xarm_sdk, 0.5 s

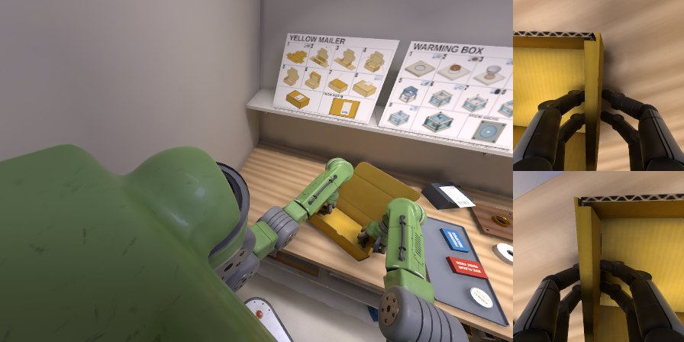R 608 17 19, 0 0 -100, -19 98 0, 2, tips 18 -11 146, 18 7 144, -18 6 145, -18 -12 146. L 568 240 44, 0 0 -100, -18 98 0, 6, tips 18 10 143, 18 -12 143, -18 -13 143, -18 10 144. Base. Head 54 46. Camera 80 66 739, 40 56 -72, 81 -58 0
right.set_servo_cartesian([607.7, 16.6, 19.1, -179.9, 0.1, -168.8])
right.set_gripper_position(14)
right.move_thumb(18.3, -11.2, 145.8)
right.move_index(18.4, 6.9, 144.0)
right.move_middle(-18.4, 5.9, 144.5)
right.move_ring(-18.4, -12.3, 146.1)
left.set_servo_cartesian([567.5, 240.2, 43.8, 179.7, -0.2, -169.9])
left.set_gripper_position(44)
left.move_thumb(18.4, 10.2, 143.3)
left.move_index(18.4, -12.3, 142.9)
left.move_middle(-18.4, -12.7, 143.3)
left.move_ring(-18.4, 9.9, 143.5)
base.move(0.0, 0.0, 0.0)
head.move(54.2, 46.3)

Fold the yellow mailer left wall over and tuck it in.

right.set_servo_cartesian([605.7, 17.4, 12.5, -180.1, -0.1, -168.8])
right.set_gripper_position(0)
right.move_thumb(18.3, 18.5, 128.3)
right.move_index(18.4, -32.5, 113.4)
right.move_middle(-18.4, -34.7, 110.9)
right.move_ring(-18.4, 29.2, 118.7)
left.set_servo_cartesian([568.6, 240.4, 36.2, 179.8, -0.3, -169.9])
left.set_gripper_position(41)
left.move_thumb(18.3, 10.6, 143.7)
left.move_index(18.4, -10.9, 144.1)
left.move_middle(-18.4, -9.7, 143.6)
left.move_ring(-18.4, 7.2, 143.9)
